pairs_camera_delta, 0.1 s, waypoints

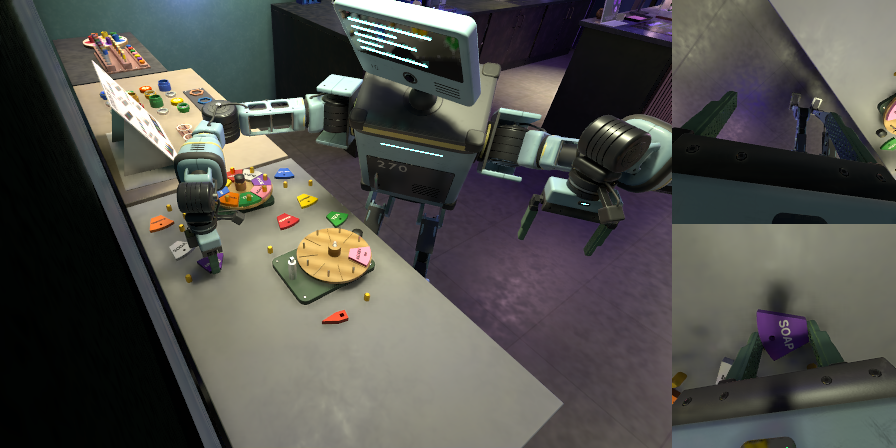R -324 96 975, -5 75 66, 49 59 -64, 55. L 424 31 720, -5 76 65, -94 -25 22, 110. Base. Camera 740, 5 -76 -65

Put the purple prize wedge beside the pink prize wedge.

R: position x=+0 y=+1 z=+1 rotation rx=-0.5 ry=+0.0 rz=-0.4 grip=-11 | L: position x=+0 y=+0 z=+0 | base forward=+0 left=+0 turn_left=+0.0
